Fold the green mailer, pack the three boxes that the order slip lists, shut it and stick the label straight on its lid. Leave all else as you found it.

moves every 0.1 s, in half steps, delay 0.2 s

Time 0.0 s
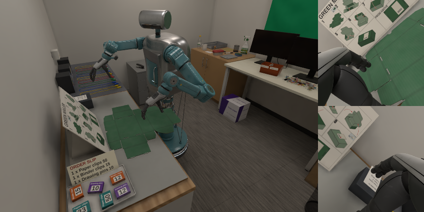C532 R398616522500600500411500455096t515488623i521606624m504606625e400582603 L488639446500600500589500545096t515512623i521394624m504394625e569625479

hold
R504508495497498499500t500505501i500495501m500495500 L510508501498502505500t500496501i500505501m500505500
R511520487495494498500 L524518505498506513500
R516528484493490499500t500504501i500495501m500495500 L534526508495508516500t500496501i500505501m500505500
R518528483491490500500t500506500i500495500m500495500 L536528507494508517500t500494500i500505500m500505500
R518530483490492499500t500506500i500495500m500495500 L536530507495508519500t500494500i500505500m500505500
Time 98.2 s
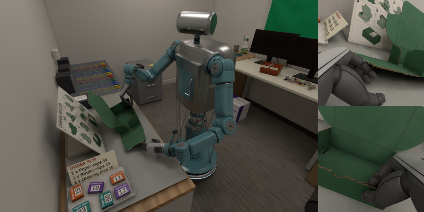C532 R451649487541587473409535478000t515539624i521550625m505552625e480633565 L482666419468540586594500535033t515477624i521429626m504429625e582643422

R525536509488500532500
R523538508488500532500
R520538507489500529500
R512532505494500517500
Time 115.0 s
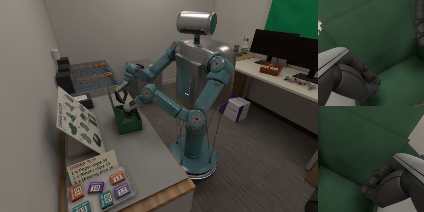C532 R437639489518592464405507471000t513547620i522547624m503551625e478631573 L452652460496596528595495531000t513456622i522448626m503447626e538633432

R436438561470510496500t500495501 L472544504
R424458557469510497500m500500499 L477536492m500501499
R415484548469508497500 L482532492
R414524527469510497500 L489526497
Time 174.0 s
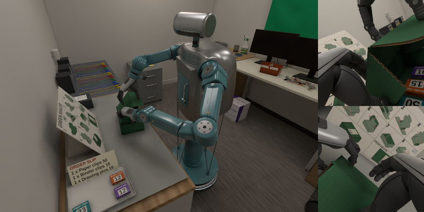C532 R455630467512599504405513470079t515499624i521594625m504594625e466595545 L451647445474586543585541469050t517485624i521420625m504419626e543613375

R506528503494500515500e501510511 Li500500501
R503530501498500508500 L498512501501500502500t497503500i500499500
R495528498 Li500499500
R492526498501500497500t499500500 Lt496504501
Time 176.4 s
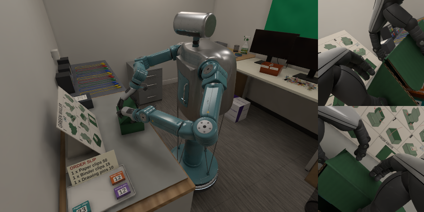C532 R452643467507600502405508470078t515501625i521594625m504594625e467599546 L451647445474586544585542469051t515486624i521420625m504419626e543612375

R516522507491500528500 Lt495508499
R518518508492500523500t500503500
R523512508495500516500
R525508509496500514500t500501500i500496501e500504500 Lt495508500
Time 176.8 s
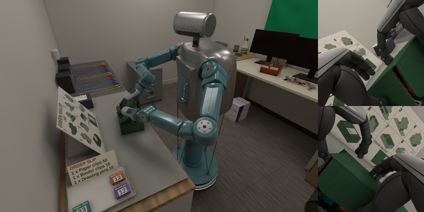C532 R455646468488599496406487470079t515502625i521596625m504597625e468603549 L451647445474586544585542469052t515487624i521420625m504419626e543612375

R527506508496500514500t500503500i500492501m500495500
R528506509497500511500
R528506509 Lt496507500
R527506508500500500500
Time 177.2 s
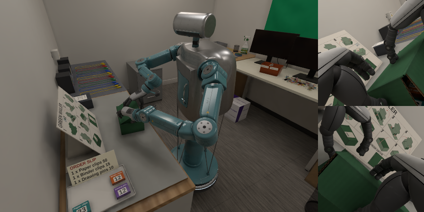C532 R459647469478597493407477470079t515502625i521596625m504597625e468604549 L451647445474586544586541469052t515487624i521420625m504419626e542613375

R527506508500500500500
R525508509t499500500i500497500m500498500 Lt496507501
R525510507501500497500t500498500m500499500
R523512508503500494500t500495499i500501500
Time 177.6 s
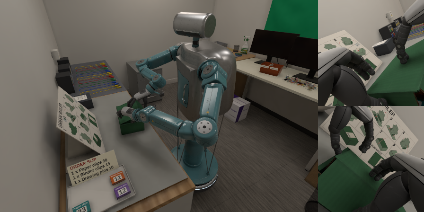C532 R465648471476597492408475471075t515504625i521593625m504595625e469606549 L451647445474586544585542469052t515487624i521420625m504419626e543613375

R523514508503500494500
R520516507502500492500
R516520505502500492500t500499500m500497501
R508518502502500492500m499496501
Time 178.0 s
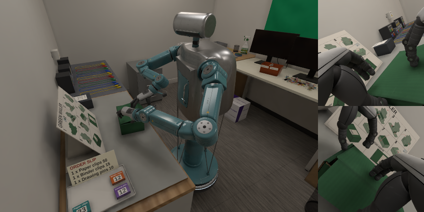C532 R469650473480598494407479470081t515500624i521595625m504597625e470609549 L451647445474586544585542469052t515487625i521420625m504419626e543613375

R503512501m499495501e500498500 Lt497507499
hold
Rm500493500
Rm500492500
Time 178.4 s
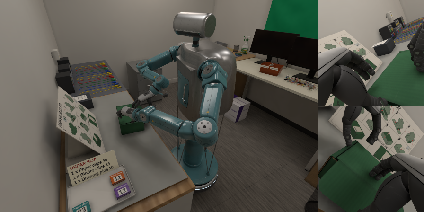C532 R471651473482598494406481470082t515499624i521595625m504598625e470609549 L451647445474586544585542469052t515487624i521420625m504419626e543613375

hold
Rm500491501
R502500503499496503500m500490501
R504490507495486512500
R504480507490480519500m500492500
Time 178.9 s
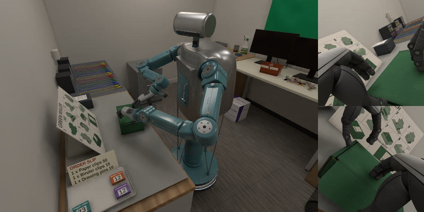C532 R471651473481598494407480469080t515499624i521595625m504595625e470609549 L451647445474586544585542469052t515487624i521420625m504419626e543613375

R504474507487480521500 Lt496508500
R501474506488480523500m500499500
R498476505488480523500m500501500
R496478505488480523500m501503500e493480532
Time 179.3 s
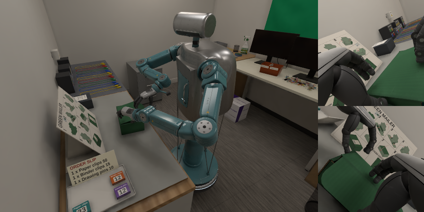C532 R471646474467593482417463458077t515499624i521595625m504588625e468606555 L451647445474586544585542469052t515487624i521420625m504419626e543613375

R496478505488480523500m500505500e494480533
R496482505490484519500m500505500e497486527
Re499494514
R497500499498498501500 Lt496507501
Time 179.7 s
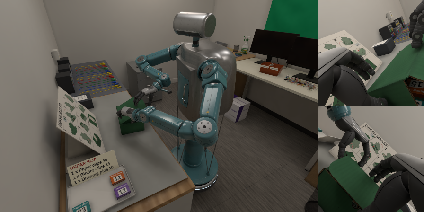C532 R470641475456584469431446452079t515499624i521595625m504593626e467603562 L451647445474586544585542469052t515487624i521420625m504419626e543613375

hold
R499502498500500500500
Lt496508500
hold
hold
